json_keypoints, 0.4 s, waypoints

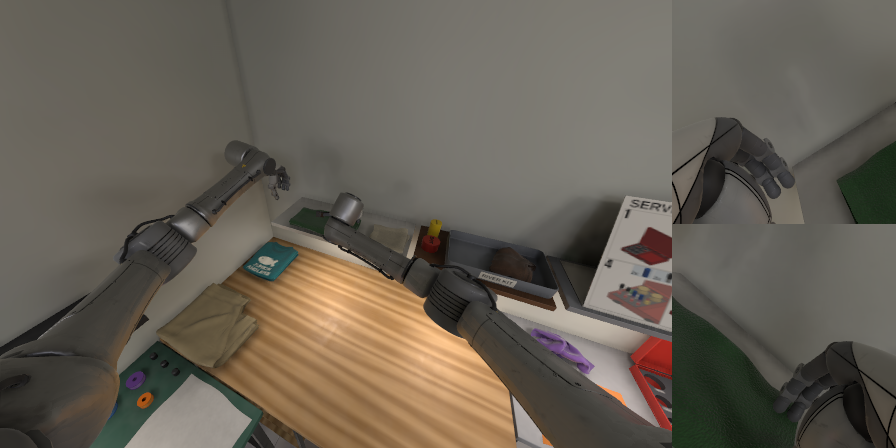R 835 59 366, 25 -2 -97, 97 -9 25, 45, tips 14 20 134, 25 81 136, 7 82 135, -11 82 132. L 891 333 461, 17 -4 -98, -96 20 -17, 45, tips 14 -20 134, 25 -81 135, 6 -81 135, -11 -82 132. Base. Head 8 35. Camera 146 15 861, 81 11 -58, 14 -99 0
{"right": {"points": [805.2, 62.1, 481.9, 803.3, 62.2, 357.6, 866.0, 56.4, 373.6], "thumb": [13.6, 20.2, 134.3], "index": [24.8, 81.1, 135.9], "middle": [6.6, 81.6, 135.1], "ring": [-11.3, 81.9, 131.5]}, "left": {"points": [871.0, 337.2, 579.6, 860.1, 339.3, 455.8, 922.6, 326.3, 467.0], "thumb": [13.6, -20.2, 134.2], "index": [24.9, -81.2, 135.2], "middle": [6.3, -81.2, 135.4], "ring": [-11.3, -81.9, 131.7]}, "base": [0.0, 0.0, 0.000], "head": [0.139, 0.610]}

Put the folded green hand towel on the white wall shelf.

{"right": {"points": [810.2, 61.3, 477.2, 807.7, 61.3, 352.9, 870.6, 55.5, 368.7], "thumb": [14.0, 19.5, 134.1], "middle": [6.9, 82.2, 135.6]}, "left": {"points": [871.0, 337.0, 579.7, 860.1, 339.2, 455.9, 922.5, 326.2, 467.1], "thumb": [13.2, -20.2, 134.3], "index": [25.0, -81.1, 135.2], "middle": [6.4, -81.8, 135.5]}, "head": [0.138, 0.612]}
